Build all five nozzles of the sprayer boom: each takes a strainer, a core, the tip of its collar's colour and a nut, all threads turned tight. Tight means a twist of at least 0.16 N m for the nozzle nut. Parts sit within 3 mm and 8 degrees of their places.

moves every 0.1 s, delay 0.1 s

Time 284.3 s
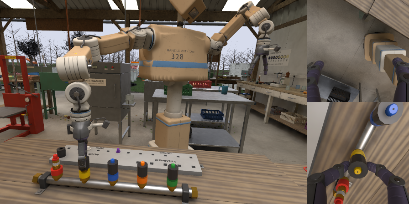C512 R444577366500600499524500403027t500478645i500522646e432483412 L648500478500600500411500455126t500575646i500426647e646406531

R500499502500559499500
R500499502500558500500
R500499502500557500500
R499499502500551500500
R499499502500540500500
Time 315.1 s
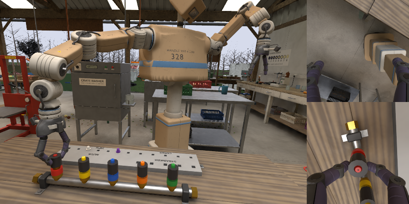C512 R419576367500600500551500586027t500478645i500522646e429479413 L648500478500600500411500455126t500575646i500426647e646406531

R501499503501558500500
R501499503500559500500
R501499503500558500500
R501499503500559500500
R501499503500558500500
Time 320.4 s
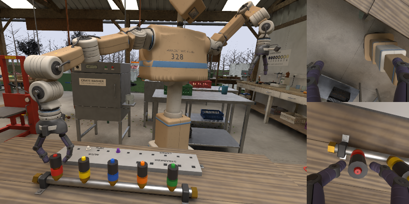C512 R418577367500600501595500530044t500469646i500530646e431482413 L648500478500600500411500455126t500575646i500426647e646406531

R501498502500442500500
R501498502500442500500
R500498502500441500500
R501498502500441500500
R501498501500441500500
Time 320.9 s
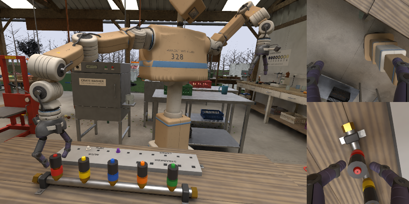C512 R418577367500600501533499595044t500469646i500530646e431481413 L648500478500600500411500455126t500575646i500426647e646406531

R501498502500442500500
R501498502500443499500
R500498502499443499500
R500498501499442500500
R500498502500443500500
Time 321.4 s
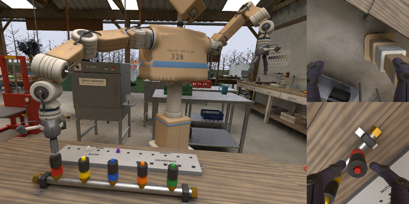C512 R418577367500600500426500568044t500469646i500530646e429477413 L648500478500600500411500455126t500575646i500426647e646406531

R501498502500444500500
R501498501500451500500
R500498502500461500500
R500498501499477500500
hold
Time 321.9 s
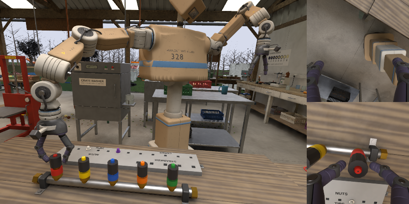C512 R419577367500600500400500493044t500469646i500530646e430476412 L648500478500600500411500455126t500575646i500426647e646406531

R501498502500499500500
Rt500506500i500496501
hold
Rt500506499i500495500
Rt500506500i500494500
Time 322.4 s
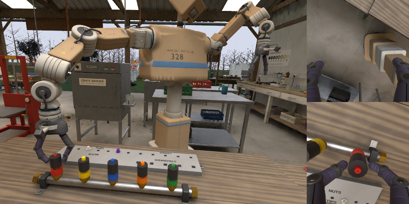C512 R418577367500600500401500485037t500474646i500528647e429475412 L648500478500600500411500455126t500575646i500426647e646406531

Rt500501500i500494500
Ri500498500
Rt500512496i500483494
Rt500525490i500468485
R501498501500502500500t500532484i500458476
R500498501500515500500
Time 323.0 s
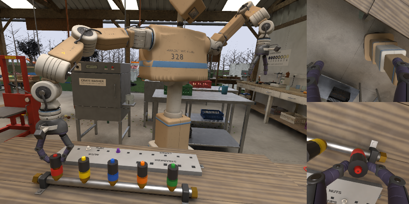C512 R419577367500600500401500485028t500477646i500522646e429475412 L648500478500600500411500455126t500575646i500426647e646406531

R500498501499531500500t500531485i500458476
R500497502499544500500
R500497502500554500500
R499498502500557500500
R499498502500558500500
